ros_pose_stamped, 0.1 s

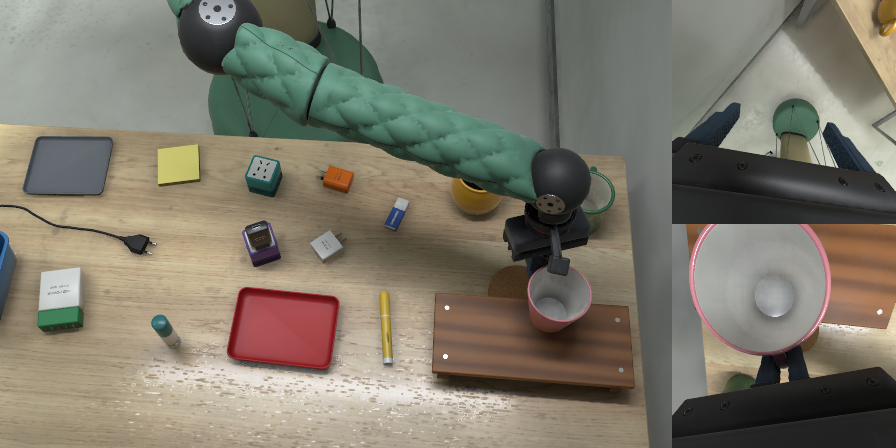R 1046 -16 101, 17 -4 -98, -26 -97 0, 10. L 580 275 344, 0 0 -100, 0 -100 0, 110. Camera 1362 -470 1207, -43 17 -89, 46 88 -5
right_pose: {position: {x: 1.0455, y: -0.0164, z: 0.1014}, orientation: {x: 0.988, y: -0.128, z: 0.089, w: 0.010}}
right_gripper: {position: 0.0103}
left_pose: {position: {x: 0.5802, y: 0.2749, z: 0.3443}, orientation: {x: 1.000, y: 0.000, z: -0.001, w: 0.000}}
left_gripper: {position: 0.1100}

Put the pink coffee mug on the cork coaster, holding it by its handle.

right_pose: {position: {x: 1.0138, y: -0.0102, z: 0.1041}, orientation: {x: 0.988, y: -0.128, z: 0.089, w: 0.009}}
right_gripper: {position: 0.0000}
left_pose: {position: {x: 0.5798, y: 0.2747, z: 0.3446}, orientation: {x: 1.000, y: 0.000, z: -0.001, w: 0.001}}
